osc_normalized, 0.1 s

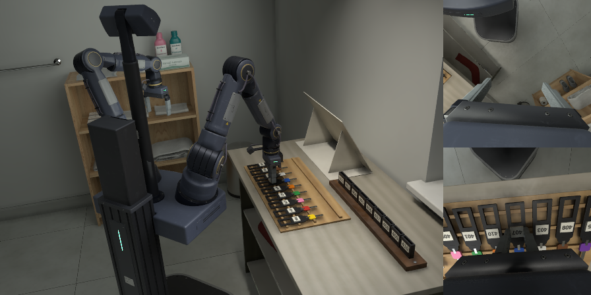R 374 -305 41, 0 0 -100, 71 70 0, 27. L 357 266 272, 0 0 -100, 0 100 0, 110. Base. Camera -1050 -1055 955, 74 52 -43, 54 -84 -8

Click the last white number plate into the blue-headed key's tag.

[0.008, -0.008, -0.002, 0.000, 0.000, 0.000, 1.00, 0.000, 0.000, 0.000, 0.000, 0.000, 0.000, -1.00, 0.000, 0.000, 0.000]
